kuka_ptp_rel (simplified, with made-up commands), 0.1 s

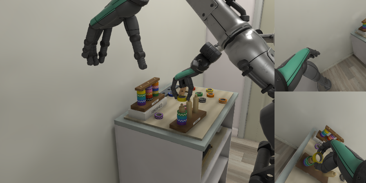R joints 87 34 -90 120 45 -89 89, 452 -26 160, 0 -1 -100, 100 -6 0, 34, tips 16 20 124, 24 69 125, 7 69 125, -10 42 56, -22 42 51. L joints 13 87 34 108 89 -95 16, 406 438 421, 0 0 -100, -100 0 0, 96, tips 15 12 123, 21 -106 124, 4 -106 125, -13 -107 122, -28 -104 102. Torso joints 276. Base. Camera 105 811 532, 53 -77 -36, -83 -55 -5

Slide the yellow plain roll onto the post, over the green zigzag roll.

R: PTP_REL {A1 0.01, A2 -0.10, A3 0.00, A4 -0.11, A5 0.02, A6 -0.01, A7 -0.02}
R: GRIP(19.3)
L: PTP_REL {A1 -0.03, A2 0.02, A3 -0.04, A4 -0.12, A5 0.01, A6 0.06, A7 -0.09}
